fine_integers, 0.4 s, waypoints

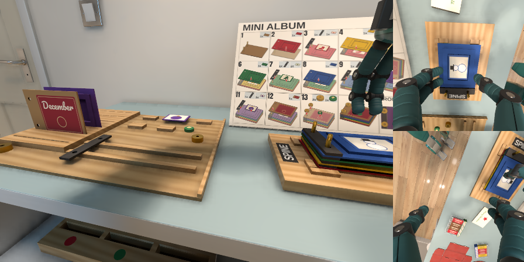R 422 -194 1030, 0 0 -100, 76 66 0, 113, tips 0 -66 145, 12 64 147, -12 65 147. L 526 -59 957, 1 -1 -100, -97 -26 -1, 57, tips 0 37 145, 12 -36 146, -12 -37 146. Base. Head 30 21. Camera 185 46 1020, 81 47 -36, 50 -87 0
42217,-19432,102988,13034,28554,28,11333,0,-6592,14529,1152,6445,14674,-1151,6456,14678,52601,-5873,95684,-24941,19098,-264,5673,0,3738,14542,1151,-3617,14641,-1152,-3674,14626,0,0,0,5228,3654

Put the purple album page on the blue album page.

42219,-19432,102987,13033,28554,28,11332,0,-6584,14534,1151,6452,14668,-1152,6459,14672,52372,-4981,97029,-24949,19099,-251,3281,0,2466,14546,1152,-2366,14643,-1151,-2397,14629,-1,20,0,5243,3645
